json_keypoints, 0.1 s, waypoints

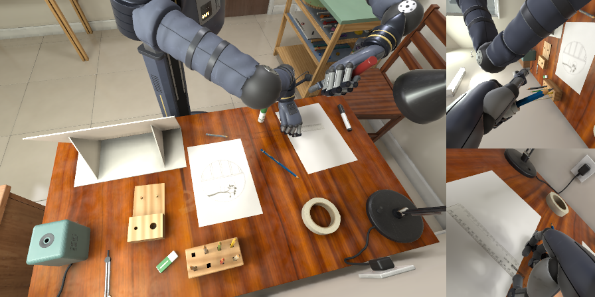R 488 -23 12, 0 0 -100, 79 -62 0, 20, tips 17 23 106, 17 71 107, 6 44 74, -10 40 66, -22 39 60. L 569 -150 325, 33 -69 -64, 88 48 -6, 0, tips 65 -95 79, 22 -47 74, 5 -46 71, -12 -44 66, -29 -43 61. Base. Camera 487 -593 708, -22 45 -86, 88 48 3
{"right": {"points": [487.6, -22.5, 131.5, 472.1, -10.4, 11.5, 503.5, -34.9, 11.6], "thumb": [17.0, 22.6, 106.3], "index": [16.9, 71.3, 107.4], "middle": [6.4, 43.6, 74.4], "ring": [-9.8, 40.1, 65.9], "little": [-21.6, 39.2, 59.7]}, "left": {"points": [529.5, -67.3, 401.7, 578.1, -145.7, 324.3, 560.6, -155.3, 325.5], "thumb": [65.3, -95.4, 79.4], "index": [22.1, -46.7, 73.9], "middle": [5.0, -46.4, 71.1], "ring": [-12.2, -43.6, 66.3], "little": [-28.6, -43.0, 60.7]}, "base": [0.0, 0.0, 0.000]}

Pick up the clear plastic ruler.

{"right": {"points": [486.3, -22.6, 124.8, 472.0, -9.7, 4.6, 503.6, -34.3, 4.9], "thumb": [16.7, 22.7, 106.4], "index": [16.8, 71.4, 107.4], "middle": [6.6, 43.7, 74.8], "ring": [-9.8, 40.0, 65.6], "little": [-21.3, 39.0, 59.4]}, "left": {"points": [530.1, -67.4, 401.4, 578.5, -145.7, 323.8, 561.0, -155.3, 325.1], "thumb": [64.3, -96.2, 79.4], "index": [22.3, -46.8, 71.0], "middle": [5.0, -46.5, 69.1], "ring": [-12.1, -44.1, 63.4], "little": [-28.8, -44.1, 60.8]}}
